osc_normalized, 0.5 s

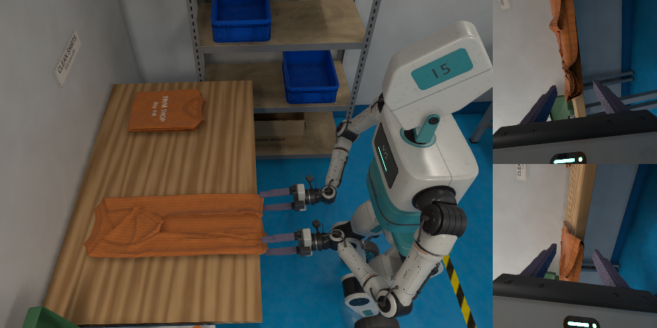R 509 -112 758, 99 -1 -14, -14 1 -99, 85. L 511 90 758, 99 -1 -14, -14 1 -99, 85. Base. Camera 579 793 2071, 0 -64 -76, -100 3 -2

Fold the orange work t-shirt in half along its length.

[0.077, -0.001, 0.004, -0.003, -0.006, 0.000, -0.28, 0.079, 0.001, 0.003, 0.000, 0.000, 0.000, -0.29, 0.000, 0.000, 0.000]
